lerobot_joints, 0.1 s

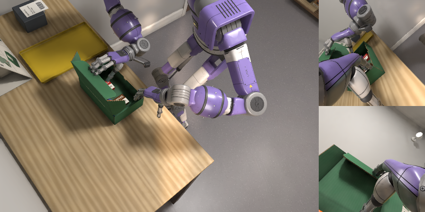R joints 105 14 -121 111 -33 -94 115, 527 84 161, 83 24 -50, 48 13 87, 96, tips 15 -13 123, 21 106 124, 4 106 125, -12 106 122. L joints 16 60 6 128 81 -67 -50, 384 250 87, 22 5 -97, -28 96 -1, 96, tips 15 12 123, 21 -100 126, 5 -106 125, -13 -107 121. Torso joints 406. Base. Camera 758 765 1201, -32 -39 -87, -88 45 13
{"right_j1.pos": 104.8, "right_j2.pos": 13.8, "right_j3.pos": -120.7, "right_j4.pos": 110.9, "right_j5.pos": -32.7, "right_j6.pos": -93.6, "right_j7.pos": 115.5, "right_grip.pos": 100, "right_thumb_x.pos": 15.2, "right_thumb_y.pos": -12.7, "right_thumb_z.pos": 122.8, "right_index_x.pos": 20.8, "right_index_y.pos": 105.8, "right_index_z.pos": 123.7, "right_middle_x.pos": 4.0, "right_middle_y.pos": 106.4, "right_middle_z.pos": 125.0, "right_ring_x.pos": -12.2, "right_ring_y.pos": 106.5, "right_ring_z.pos": 121.7, "left_j1.pos": 16.3, "left_j2.pos": 60.0, "left_j3.pos": 6.2, "left_j4.pos": 127.6, "left_j5.pos": 81.0, "left_j6.pos": -66.9, "left_j7.pos": -49.9, "left_grip.pos": 100, "left_thumb_x.pos": 14.8, "left_thumb_y.pos": 12.0, "left_thumb_z.pos": 122.6, "left_index_x.pos": 20.6, "left_index_y.pos": -100.3, "left_index_z.pos": 125.5, "left_middle_x.pos": 4.6, "left_middle_y.pos": -106.3, "left_middle_z.pos": 124.8, "left_ring_x.pos": -12.7, "left_ring_y.pos": -106.8, "left_ring_z.pos": 121.5, "t1.pos": 406.0, "forward.pos": 0.0, "left.pos": 0.0, "turn_left.pos": 0.0}

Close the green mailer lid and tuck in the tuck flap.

{"right_j1.pos": 106.2, "right_j2.pos": 15.0, "right_j3.pos": -118.6, "right_j4.pos": 115.0, "right_j5.pos": -27.5, "right_j6.pos": -93.5, "right_j7.pos": 112.3, "right_grip.pos": 100, "right_thumb_x.pos": 15.3, "right_thumb_y.pos": -12.6, "right_thumb_z.pos": 122.8, "right_index_x.pos": 20.8, "right_index_y.pos": 105.4, "right_index_z.pos": 123.8, "right_middle_x.pos": 4.0, "right_middle_y.pos": 101.4, "right_middle_z.pos": 126.0, "right_ring_x.pos": -12.2, "right_ring_y.pos": 106.6, "right_ring_z.pos": 121.7, "left_j1.pos": 16.5, "left_j2.pos": 60.3, "left_j3.pos": 5.7, "left_j4.pos": 127.5, "left_j5.pos": 80.4, "left_j6.pos": -67.3, "left_j7.pos": -49.7, "left_grip.pos": 89, "left_thumb_x.pos": 14.8, "left_thumb_y.pos": 12.1, "left_thumb_z.pos": 122.6, "left_index_x.pos": 21.5, "left_index_y.pos": -91.4, "left_index_z.pos": 127.3, "left_middle_x.pos": 4.8, "left_middle_y.pos": -106.2, "left_middle_z.pos": 125.4, "left_ring_x.pos": -12.6, "left_ring_y.pos": -106.6, "left_ring_z.pos": 121.3, "t1.pos": 405.8, "forward.pos": -0.1, "left.pos": 0.1, "turn_left.pos": 0.0}
